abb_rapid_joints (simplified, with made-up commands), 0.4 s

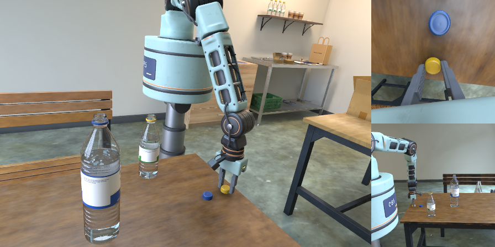R joints -70 90 19 70 -45 27 -88, 106 579 5, 0 0 -100, 34 -94 0, 30. Torso joints 389. Camera 587 1093 476, -48 -80 -35, -87 48 10
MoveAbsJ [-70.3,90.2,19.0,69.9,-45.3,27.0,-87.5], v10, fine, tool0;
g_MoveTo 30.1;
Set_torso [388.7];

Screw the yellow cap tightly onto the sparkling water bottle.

MoveAbsJ [-65.2,77.2,17.2,86.8,-46.6,23.3,-86.5], v200, fine, tool0;
g_MoveTo 0.0;
